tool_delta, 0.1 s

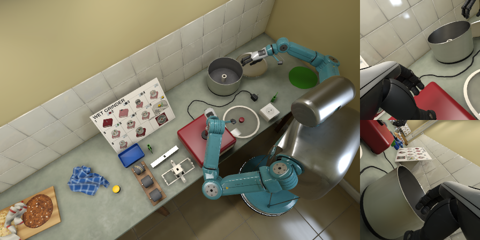R 350 1140 946, -41 90 18, -90 -36 -25, 47, tips 15 16 124, 21 77 126, 4 78 125. L 108 1110 549, 19 97 13, 41 4 -91, 45, tips 15 -17 124, 21 -78 125, 4 -76 125. Base. Camera 1289, -6 89 44, 100 7 0

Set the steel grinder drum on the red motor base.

R477521507506501472491t500501500i500497500m500496500 L540467512494489523499t500502500i500502500m500501500 B500500500
